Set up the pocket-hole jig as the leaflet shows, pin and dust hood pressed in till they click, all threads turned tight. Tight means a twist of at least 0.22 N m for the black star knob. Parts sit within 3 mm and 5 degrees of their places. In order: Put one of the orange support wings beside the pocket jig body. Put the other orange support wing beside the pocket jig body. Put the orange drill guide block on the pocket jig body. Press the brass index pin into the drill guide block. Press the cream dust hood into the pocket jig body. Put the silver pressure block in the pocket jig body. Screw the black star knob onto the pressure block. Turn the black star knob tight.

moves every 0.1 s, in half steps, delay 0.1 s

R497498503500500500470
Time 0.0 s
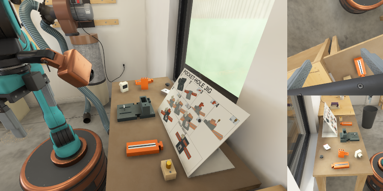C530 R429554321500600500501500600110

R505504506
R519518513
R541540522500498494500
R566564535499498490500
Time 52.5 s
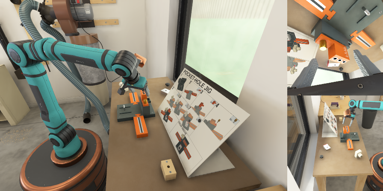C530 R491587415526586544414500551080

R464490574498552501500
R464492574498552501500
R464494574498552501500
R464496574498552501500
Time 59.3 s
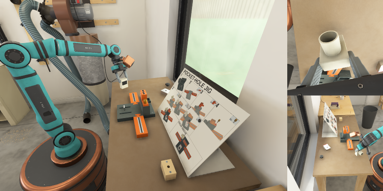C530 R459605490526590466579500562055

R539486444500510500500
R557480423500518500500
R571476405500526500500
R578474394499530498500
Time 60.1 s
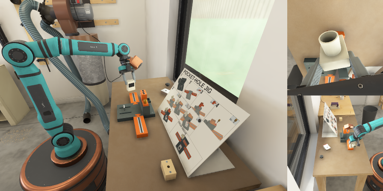C530 R475600468519591462589500545055

R584478386499534498500
R582484388499534498500
R576494393499530498500
R568506405499526498500
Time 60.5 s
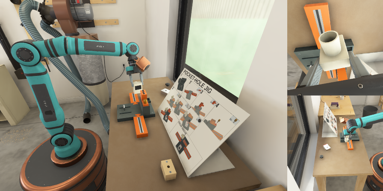C530 R488597451512591460596500528055

R550518429
R531524454
R514518477
R506510489
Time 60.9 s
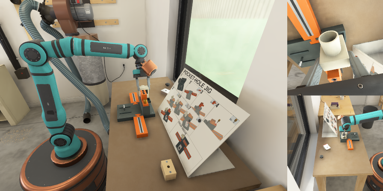C530 R498600439507591458598500517055

hold
hold
hold
hold
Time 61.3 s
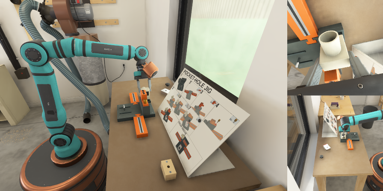C530 R499601438508591458598500517055

R497502500
R497506500
R497510500
R497512500500502500500
R497512500
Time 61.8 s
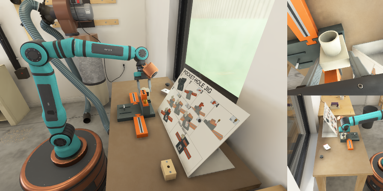C530 R499602438508591458598500517055

R497512500
hold
R499504498
hold
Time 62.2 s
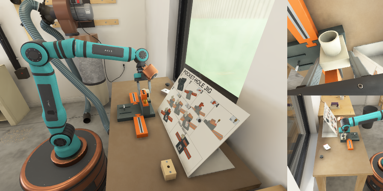C530 R499604438507591458599500516055

hold
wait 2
R498504501
R498510501
R498518501
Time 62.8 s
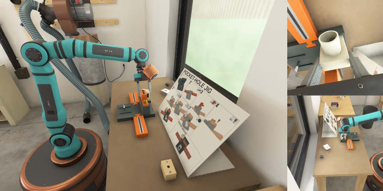C530 R499605438507591458599500516055

R499520498
R499522498
R499520498
R499520498
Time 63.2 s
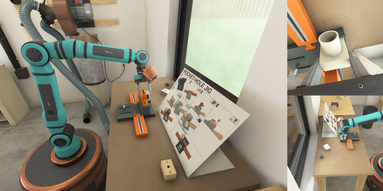C530 R499607438508590458599499517055

R499520498
hold
hold
R499506498
R499494498
R499492498
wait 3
R497492500500500500519
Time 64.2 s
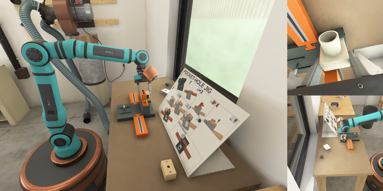C530 R499607438507590458599500516055

hold
hold
hold
R497490503
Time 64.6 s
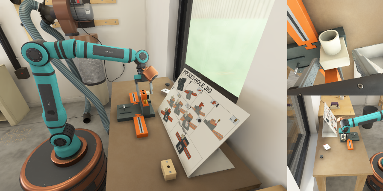C530 R499606438507590458599500516074

R497478508
R497458521500498500500
R502438536499496498500
R514432552499490498500
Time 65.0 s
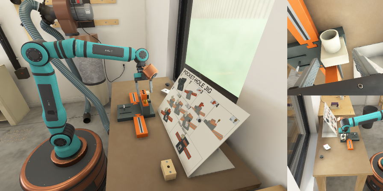C530 R499602440507590458599500517074

R531444569497482500500
R556470581496472498500
R575498588493466498500
R589524592493462498500
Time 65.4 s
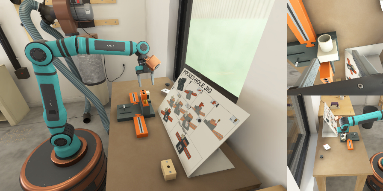C530 R505595452513589457596500529074

R593540591495460497500
R596550588495458497500
R597556583495458497500
R596560578495460494500
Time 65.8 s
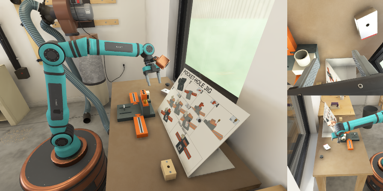C530 R520602466523588458587501548074

R595562574496462495500
R581558562498470494500
R562550544499480496500
R541536522
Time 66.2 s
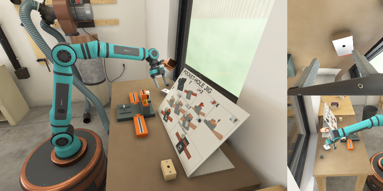C530 R533612476531586460578501563074

R522520510
hold
hold
hold
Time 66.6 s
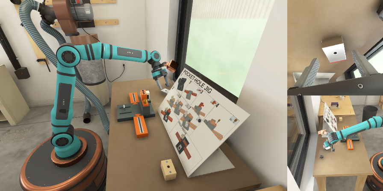C530 R536614478533586461577500564074

hold
R502506493
R505516488
R511530482
R514540480
R514538480
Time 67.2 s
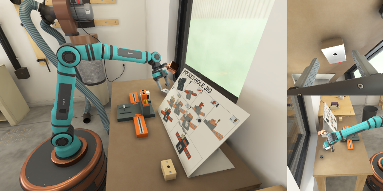C530 R537617476533586461577500564074

R511530482
R505518488
hold
hold
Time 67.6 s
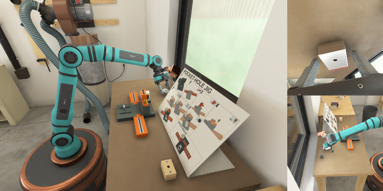C530 R539622474533586461577500564074

hold
hold
R499496498500500500460
R499496498500500500460
R499496498500500500460
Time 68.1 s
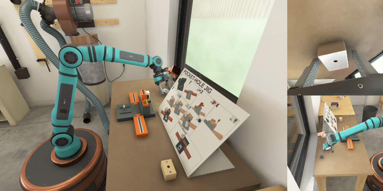C530 R540623474533586461577500564064

R499496498500500500490
R499488498500500500490
R499474498500500500490
R497458500
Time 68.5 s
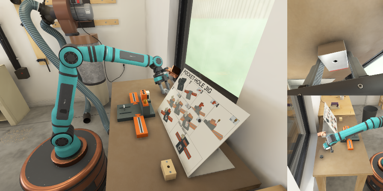C530 R540622474533586461577500564050

R496448498
R496450498
hold
R499480498
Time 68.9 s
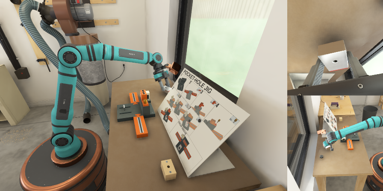C530 R539615474533586461577500564050

hold
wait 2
R487486488500498500500
R472474477
R450452459500490500500
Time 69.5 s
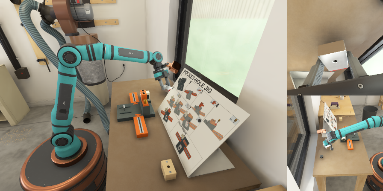C530 R539614473533586461577500564050

R431436443500484500500
R416422432500474500500
R407418425500466500500
R404418424500460500500
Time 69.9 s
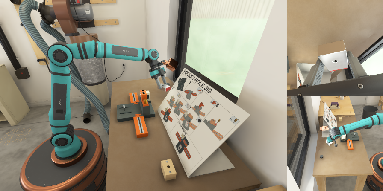C530 R529606465536586464571500571050

R402420421499458498500
R400422420502458499500
R400424420502458499500
R398428417502458499500
